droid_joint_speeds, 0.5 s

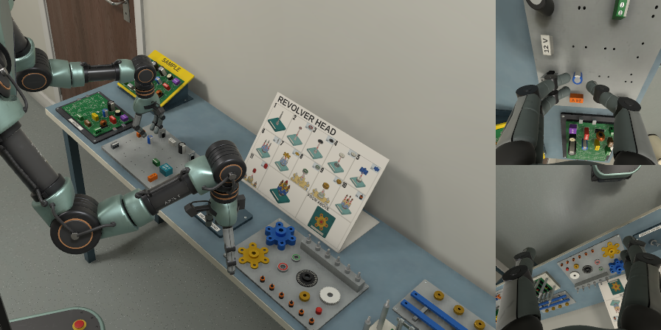R joints 21 21 93 22 -114 -89, 509 -358 243, 0 0 -100, 0 100 0, 126, tips 0 -75 146, 12 74 147, -12 74 147. L joints 8 15 77 13 -83 22, 466 350 53, 4 2 -100, -90 -43 -4, 23, tips 0 21 146, 12 -19 147, -12 -20 146. Torso joints 926. Base. Camera 229 -1244 1245, 27 72 -64, 95 -30 6

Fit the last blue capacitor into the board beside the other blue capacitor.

[0.00, 0.00, 0.00, 0.00, 0.00, 0.00, 0.00, 0.000, 0.000, 0.000, 0.000, 0.000, 0.000, 0.000, 0.000, 0.000, 0.02, -0.03, -0.14, -0.02, 0.11, -0.03, 0.82, 0.000, 0.000, 0.000, 0.000, 0.000, 0.000, 0.000, 0.000, 0.000, 0.000, 0.000, 0.000, 0.000]
